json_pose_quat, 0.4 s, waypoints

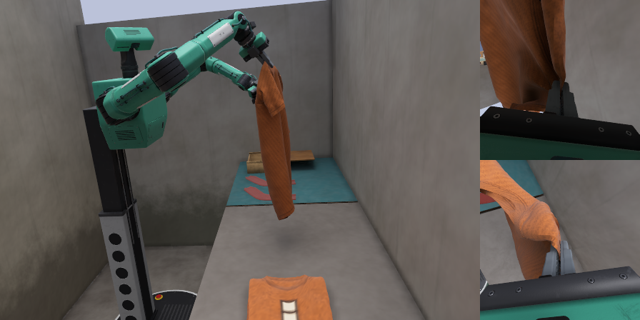R 677 -116 805, 56 35 -75, 83 -31 47, 3. L 673 197 654, 65 -70 -30, 75 52 41, 3. Base. Camera 707 -1529 840, -12 95 -28, 99 10 -8
{"right": {"position": [0.677, -0.116, 0.805], "rotation": [0.042, 0.728, 0.587, 0.351], "gripper": 0.003}, "left": {"position": [0.673, 0.197, 0.654], "rotation": [0.579, 0.479, 0.651, -0.110], "gripper": 0.003}, "base": [0.000, 0.000, 0.000]}

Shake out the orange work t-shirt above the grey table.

{"right": {"position": [0.677, -0.127, 0.803], "rotation": [0.049, 0.713, 0.606, 0.349], "gripper": 0.000}, "left": {"position": [0.673, 0.194, 0.674], "rotation": [0.614, 0.493, 0.593, -0.167], "gripper": 0.000}, "base": [0.000, 0.000, -0.001]}
